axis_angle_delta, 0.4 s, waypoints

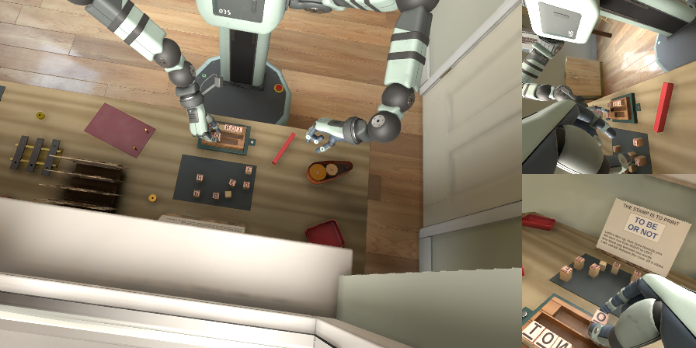R 460 -7 61, 0 53 -85, 100 -1 -1, 6, tips 13 26 104, 13 51 105, 6 37 53, -8 36 46. L 487 262 171, 38 -30 -87, 61 79 0, 13, tips 12 -21 104, 13 -58 105, 6 -36 62, -9 -34 55. Base. Camera 857 101 1026, -30 4 -95, -14 99 8

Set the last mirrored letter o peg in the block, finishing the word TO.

right position: 0.0 -0.2 -1.2; rotation: 0.10 0.93 -0.36 0.2; gripper: 0.0; thumb: 0.1 1.0 -0.3; index: 0.2 -0.9 -0.3; middle: 0.0 0.0 0.0; ring: 0.0 0.0 0.0
left position: 0.0 0.0 0.1; gripper: 1.2; thumb: 0.0 0.0 0.0; index: 0.0 0.1 0.0; middle: 0.0 0.0 0.0; ring: 0.0 0.0 0.0
base: 0.0 0.0 0.0
